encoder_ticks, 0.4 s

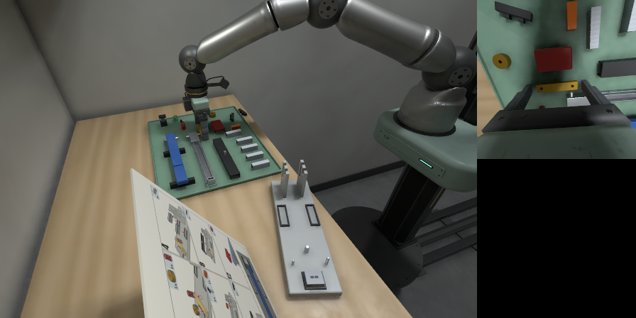R joints 25 61 0 56 0 63 -23, 665 -290 19, 0 0 -100, 3 100 0, 100. Torso joints 487. Camera 801 447 469, -26 -74 -62, -94 35 -2
2335,2740,2053,2683,2045,2769,1783,100,487

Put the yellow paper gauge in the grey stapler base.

2331,2742,2050,2677,2042,2774,1786,69,487
